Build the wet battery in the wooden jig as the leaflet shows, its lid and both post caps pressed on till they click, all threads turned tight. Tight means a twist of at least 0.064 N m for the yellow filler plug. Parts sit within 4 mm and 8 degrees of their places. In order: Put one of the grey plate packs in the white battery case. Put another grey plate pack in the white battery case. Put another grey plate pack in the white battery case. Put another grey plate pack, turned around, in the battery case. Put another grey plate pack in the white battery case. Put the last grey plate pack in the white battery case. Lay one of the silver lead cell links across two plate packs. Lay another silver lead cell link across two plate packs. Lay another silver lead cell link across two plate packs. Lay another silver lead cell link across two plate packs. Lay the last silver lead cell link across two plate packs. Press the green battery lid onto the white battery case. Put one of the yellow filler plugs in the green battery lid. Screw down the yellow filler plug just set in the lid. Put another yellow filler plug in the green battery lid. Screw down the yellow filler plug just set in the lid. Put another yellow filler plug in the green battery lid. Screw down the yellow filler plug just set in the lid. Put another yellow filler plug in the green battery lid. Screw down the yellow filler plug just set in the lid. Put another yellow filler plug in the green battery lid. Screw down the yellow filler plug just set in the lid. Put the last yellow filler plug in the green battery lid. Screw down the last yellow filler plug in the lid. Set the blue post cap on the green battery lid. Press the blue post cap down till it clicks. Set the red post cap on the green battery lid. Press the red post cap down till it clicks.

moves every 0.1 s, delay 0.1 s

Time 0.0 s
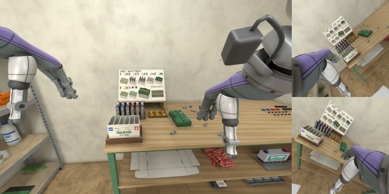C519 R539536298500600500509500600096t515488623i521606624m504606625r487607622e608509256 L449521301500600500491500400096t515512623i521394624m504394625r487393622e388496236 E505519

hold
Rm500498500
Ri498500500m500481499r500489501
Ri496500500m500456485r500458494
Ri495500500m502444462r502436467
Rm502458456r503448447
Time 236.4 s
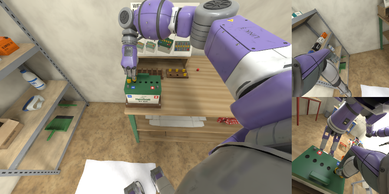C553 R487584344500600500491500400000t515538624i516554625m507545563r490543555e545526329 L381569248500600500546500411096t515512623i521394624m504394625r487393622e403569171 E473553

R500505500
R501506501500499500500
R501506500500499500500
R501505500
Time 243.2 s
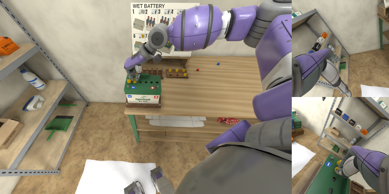C553 R487587344501600500401501516000t515539624i516556626m506543568r490540559e579522321 L381569248500600500546500411096t515512623i521394624m504394625r487393622e403569172 E473553

R500501500500537500500e500501500
R500501500500540500500m500500497r500501498
R500501500500542500500
R500501500500546500500
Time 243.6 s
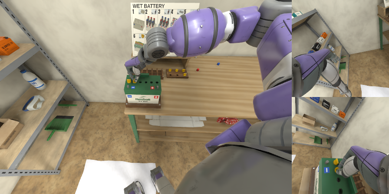C553 R487587344500600500424500565000t515539624i516556626m506544565r490542557e579521321 L381569248500600500546500411096t515512623i521394624m504394625r487393622e403569172 E473553

R500501500500554499500m500501499r500501499e461500515
R500501501500559499500
R499501501500562499500e441501514
R499500500500548499500
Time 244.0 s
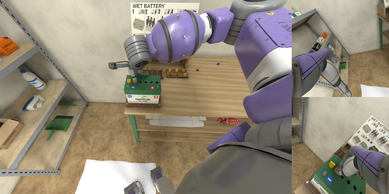C553 R487588344500600500494500600000t515538624i516555625m506544563r490543556e565522327 L381569248500600500546500411096t515512623i521394624m504394625r487393622e403569172 E473553

R500500500501524499500
hold
hold
hold
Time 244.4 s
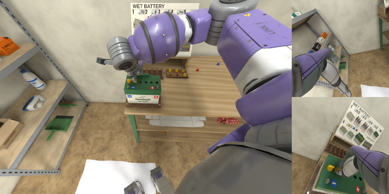C553 R487588344500600501526499597000t514538624i516555625m506545563r490543555e553523329 L380569248500600500546500411096t515512623i521394624m504394625r487393622e403570172 E473553

R500498501499488500500t502507498i501494498
R500496501499474500500t499500500i500499500
R500493501499458500500t500499500i500501500e539493492
R500491500499446500500t500499500i500502500e549493487
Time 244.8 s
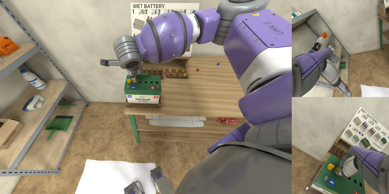C553 R487587344500600500501500600000t514537625i516555626m506545563r490543555e558522328 L380569248500600500546500411096t515512623i521394624m504394625r487393622e403570171 E473553

R500493499500444500500t500499500i500503500e548497485
R501496499500445501500t500498500i500503500e540496484
R500498500499451501500t500496500i499505500m500500502r500498505e526496488
R500498501499458501500m500499507r500499505
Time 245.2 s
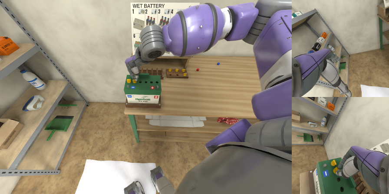C553 R487584344501600500429501570001t514535625i516558625m506545563r490543556e577520322 L380569248500600501546501411096t515512623i521394624m504394625r487393622e403570172 E473553

R500500501499462501500m500499505r500500507
R500499501500463501500r500499506
R499500501500463501500t501500500m500499504
R499500500500463501500r500499503
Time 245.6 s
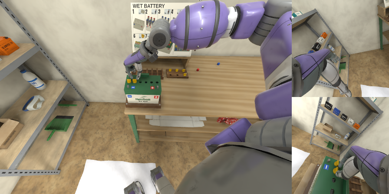C553 R487584344501600500402501521005t514533625i515561625m506543569r490541564e581520320 L381569248500600500546500411096t515512623i521394624m504394625r487393622e403569171 E473553

R500500500500461500500
R500500499500455500500m500500502r500500501
R500501499500448500500m500501502
R499502500500443500500
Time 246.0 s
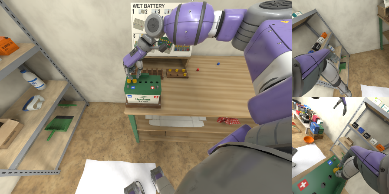C553 R487584344501600500408501460005t515533625i515561625m507542573r490540566e575525324 L381569248500600500546500411096t515512623i521394624m504394625r487393622e403569172 E473553

R499502500500441500500e445508514
R499504499499440500500
R500506499500441499500e442502505
R500505500500461499500
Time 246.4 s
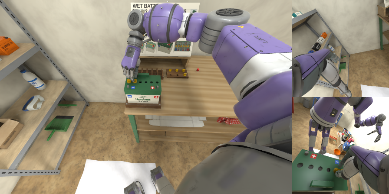C553 R487585344499600499471499404005t515533625i515561625m507543574r490540566e554530329 L381569248500600500546500411096t515512623i521394624m504394625r487393622e403569171 E473553

R500501501501484499500
R501501500501497499500
R501500500
Rt500504500i500498500
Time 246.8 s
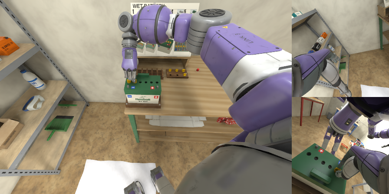C553 R487586344500600499495499400005t515533625i515561625m507543574r490540566e544530329 L380569248500600500546500411096t515512623i521394624m504394625r487393622e403569172 E473553

R500502501500501499500t500506500i501495500
R500504500500503500500t500506499
R501504500500511500500t500506499i501495500
R501501500501521500500t500505500i500495500
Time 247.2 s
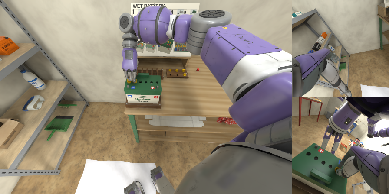C553 R487587344500600500491500400000t515538625i516557626m507543574r490540566e544530329 L381569248500600500546500411096t515512623i521394624m504394625r487393622e403569172 E473553

R500501500501536500500t500501499i500498499e535498498
R500501500500550500500t501506498i501493497m500500499r500500499
R501501500500556500500t502511495i502489495m500500497r500500497
R501501501500558500500t502513495i502487495e553493487
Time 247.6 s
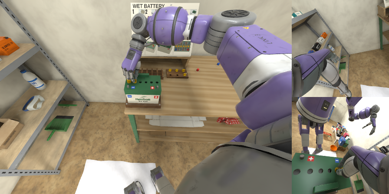C553 R487588344501600500437501423000t514539624i516556625m507543573r490540566e558530328 L381569248500600500546500411096t515512623i521394624m504394625r487393622e403569172 E473553

R501500501500553501500t503512496m500500497r500500497
R500500500500549501500m500500497r500500497e534484487
R500500500501544501500m500500497
R500501500501540500500m500500497r500500497
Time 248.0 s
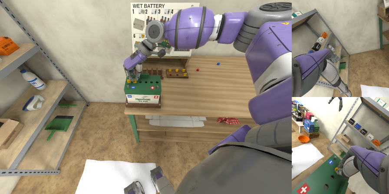C553 R487588344501600500401501488000t514539624i516556625m507544569r490541561e576526323 L381569248500600500546500411096t515512623i521394624m504394625r487393622e403569172 E473553

R501501500500536500500e507485495
R501501500499535500500m500500497r500501497
R501501500500536500500e498491500
R500501500500538500500
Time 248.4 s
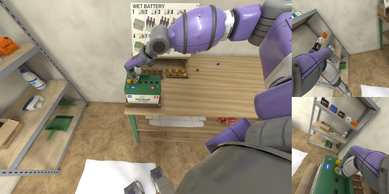C553 R487588344500600500408500540000t515539624i516556625m507544566r490541558e580520321 L380569248500600500546500411096t515512623i521394624m504394625r487393622e403570172 E473553

R500501501500540500500m500500497r500501498
R500501501500546499500
R500501501500553499500e463499514
R500501501500558500500m500501499r500501499
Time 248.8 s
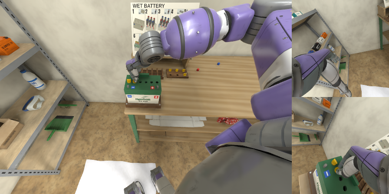C553 R487587344500600500450501587000t515539624i516556625m507544563r490542556e575520323 L381569248500600500546500411096t515512623i521394624m504394625r487393622e403569172 E473553

R500501501500557500500e448499513
R500500500500550499500
R500500500500541499500i502490496
R500500500500536499500
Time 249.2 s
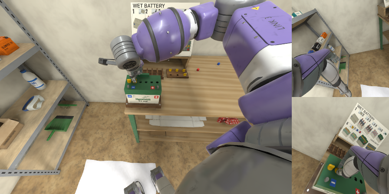C553 R487587344500600500524500597000t513538624i516555625m507545563r490543555e556519328 L381569248500600500546500411096t515512623i521394624m504394625r487393622e403569171 E473553

R501500500500535499500e469499501
R500500500500534499500t507513495e469487498
R501500500500535499500e469484496
R501500500500535500500e473487496
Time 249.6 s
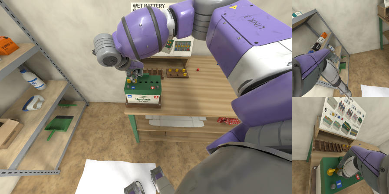C553 R487588344500600500568500573000t510538624i517554625m507545563r490543555e542519329 L381569248500600500546500411096t515512623i521394624m504394625r487393622e403569171 E473553

R501500500500534500500t510514496i500491497e477490496
R500500499500525500500e482492496
R500500499500517500500t508513496i501490496
R501500499500495500500e503502501
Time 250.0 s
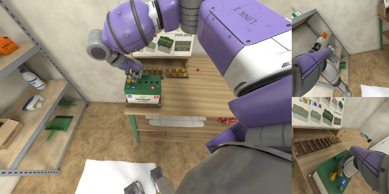C553 R487588344500600500593500538000t507538623i517554625m507545563r490543555e533514327 L381569248500600500546500411096t515512623i521394624m504394625r487393622e403569171 E473553

Re507503502
hold
L500500500
hold
R500500500499496500500r500500501
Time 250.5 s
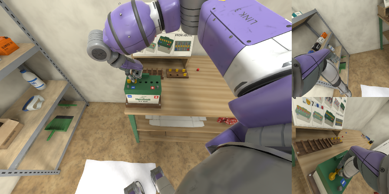C553 R487588344500600500590500544000t508538623i518553625m507545563r490543555e533515327 L381569248500600500546500411096t515512623i521394624m504394625r487393622e403569171 E473553

R500499500499489500500t508506499i500497499m500499504r500499504
R500498500499484501500t508497500i499505500m500498508r500499505
R500495500500482501500t507493501i498509501m500499507r500497507
R501492500500484500500t507493501i498509501m499500506r500498507
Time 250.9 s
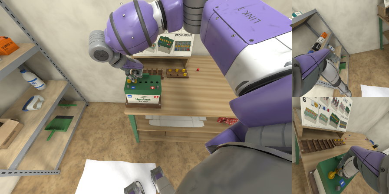C553 R487588344500600499583500556000t509537624i517555625m507543566r490542559e535514327 L381569248500600500546500411096t515512623i521394624m504394625r487393622e403569171 E473553

R501490501500491500500t506495501i497508501m499501505r500499505
R504490503500496500500i499502500m500500502r500500503
R512487508500496500500t500500499m500500502
R522486513500494500500t499501500e527488498
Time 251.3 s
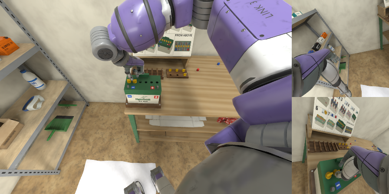C553 R488584345500600500573500568009t516530625i515564626m506544573r490540566e540511327 L381569248500600500546500411096t515512623i521394624m504394625r487393622e403569171 E473553

R534489520500492500500
R542496525501490500500
R545504527501488499500
R546510528501487499500e549508491
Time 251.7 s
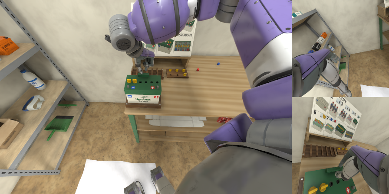C553 R501579353500600500565500576008t516531625i515563625m506543574r490540566e556508326 L381569248500600500546500411096t515512623i521394624m504394625r487393622e403569171 E473553

R546515527501488500500e550513488
R546518527501488500500e549520486
R545520527501488500500e545524484
R545521527501488500500e543525481
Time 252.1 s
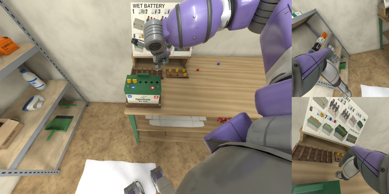C553 R521585364501600501550499587008t515531625i515563625m506543574r490540566e577514321 L381569248500600500546500411096t515512623i521394624m504394625r487393622e403569171 E473553

R545522527501488499500e536523481
R543522526501489499500e530517481
R545523526501488500500
R545523526501488500500
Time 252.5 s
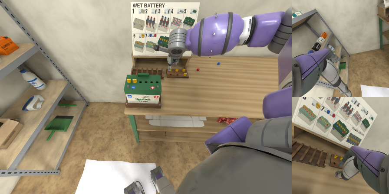C553 R540594375501600502534498594008t515531625i515563625m506543574r490540566e593523313 L381568248500600500546500411096t515512623i521394624m504394625r487393622e403569171 E473553

R545523527501488500500
R543522527502489501500
R542524526501489501500
R537524523501490500500
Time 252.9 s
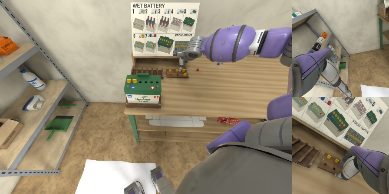C553 R559604387501600503516497599008t515531625i515563625m506543574r490540566e600528307 L381569248500600500546500411096t515512623i521394624m504394625r487393622e403569171 E473553

R531523519501492500500
R521520513501494500500
R511516507
R504510503
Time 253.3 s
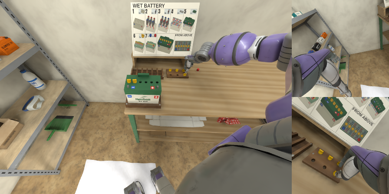C553 R573614395500600504504496600008t515531625i515563625m506543574r490540566e599531308 L381569248500600500546500411096t515512623i521394624m504394625r487393622e403569171 E473553

R501504501
hold
hold
hold
hold
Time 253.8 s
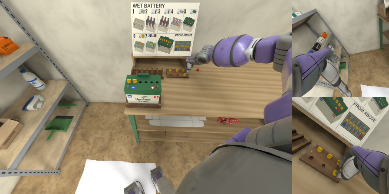C553 R574616395500600504503496600008t515531625i515563625m506543574r490540566e598532309 L381569248500600500546500411096t515512623i521394624m504394625r487393622e403569171 E473553

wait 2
R500505500501499501500
R501510499
R501512499
R500511500
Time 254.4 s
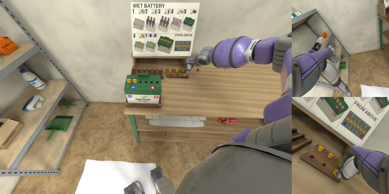C553 R574619395500600505502495600008t515531625i515563625m506543574r490540566e598532309 L381569248500600500546500411096t515512623i521394624m504394625r487393622e403569171 E473553

R500507500
hold
hold
Rt499504500i500497500
Rt500506500i501495500
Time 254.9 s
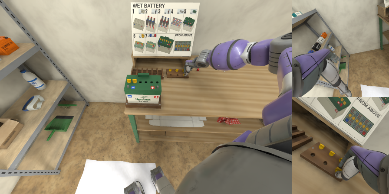C553 R574622395500600505502495600008t515531625i515563625m506543574r490540566e597534310 L381569248500600500546500411096t515512623i521394624m504394625r487393622e403569171 E473553

Rt500506500
Rt500506500i501495500
Rt500506500i500495500
Rt500506499i500495500
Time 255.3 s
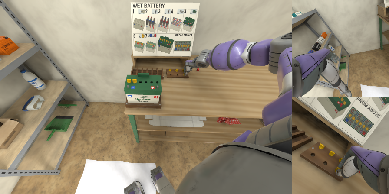C553 R574622395500600505502495600000t515537625i516558626m506543574r490540566e597534310 L381569248500600500546500411096t515512623i521394624m504394625r487393622e403569171 E473553

Rt500504499i500498499
Rt500508497i501493497m500500499r500500499
Rt501512495i502488495m500500497r500500497
Rt501514495i502486495
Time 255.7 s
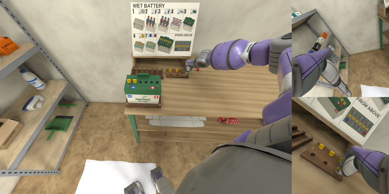C553 R574621395500600505502495600000t515540625i516557626m506543574r490540566e597534310 L381569248500600500546500411096t515512623i521394624m504394625r487393622e403569171 E473553

Rm500500497r500500497
Rm500500497r500500497
Rm500500497
Rt502513495m500500497r500500497
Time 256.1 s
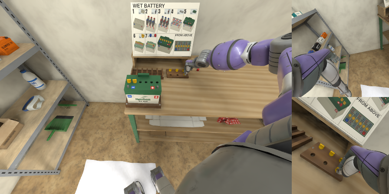C553 R574622395500600505502495600000t515540624i516556625m506544570r490540562e597534310 L381569248500600500546500411096t515512623i521394624m504394625r487393622e403569171 E473553

hold
R500496500m500500497r500501497
R498491499500498500500
R494482496500492500500
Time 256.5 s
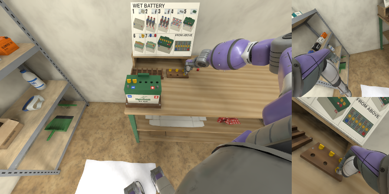C553 R574620395499600505502495600000t515540624i516556625m506544567r490541558e597533310 L381569248500600500546500411096t515512623i521394624m504394625r487393622e403569171 E473553

R487474492500485500500m500500497r500501498
R478471486499476500500
R471472481499468500500
R468475478499464500500m500501499r500501499
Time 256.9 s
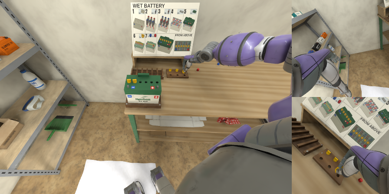C553 R567610391499600504475495597000t515540624i516556625m506544564r490542556e602530305 L381569248500600500546500411096t515512623i521394624m504394625r487393622e403569171 E473553

R466477477499462500500
R465479477499460500500
R462478476499458500500
R462478476499458500500
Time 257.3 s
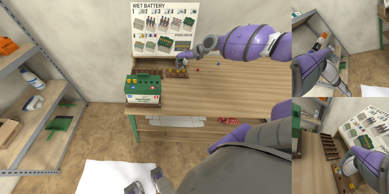C553 R552600381498600503427496568000t515540624i516556625m506545563r490543556e604529302 L381569248500600500546500411096t515512623i521394624m504394625r487393622e403569171 E473553

R462478475499458500500
R461477475499457500500
R461478475499457500500e477492521
R462479476499459499500
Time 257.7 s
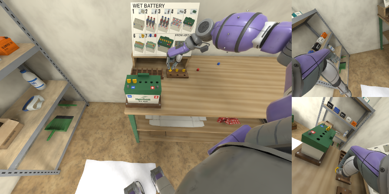C553 R536590370497600501401497512000t515540624i516556625m506545563r490543555e599528307 L381569248500600500546500411096t515512623i521394624m504394625r487393622e403569171 E473553

R462478476500459499500
R462478475500458499500
R463480475499459499500e462491523
R465483477499462499500e461489520
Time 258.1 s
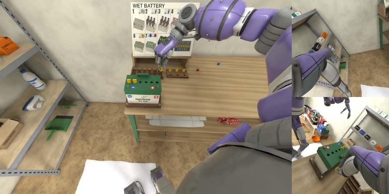C553 R520581360498600500411498454000t515540624i516556625m506545563r490543555e588525317 L381569248500600500546500411096t515512623i521394624m504394625r487393622e403569171 E473553

R469486480500466499500
R476491484500472500500
R479497486500476500500
R478502486500476500500
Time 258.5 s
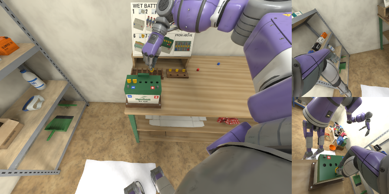C553 R508576352499600499443499418000t515540624i516556625m506545563r490543555e572522324 L381569248500600500546500411096t515512623i521394624m504394625r487393622e403569171 E473553

R475507484500473499500
R475512484500473499500e465501507
R477515485500476500500
R485513489501483500500
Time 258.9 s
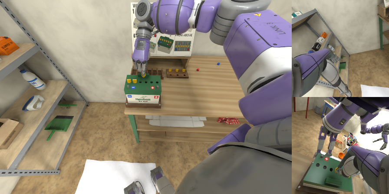C553 R498579345500600499478499402000t515540624i516556625m506545563r490543555e559523328 L381569248500600500546500411096t515512623i521394624m504394625r487393622e403569171 E473553

R492511494501491500500
R498506498
hold
R500500501500500500500
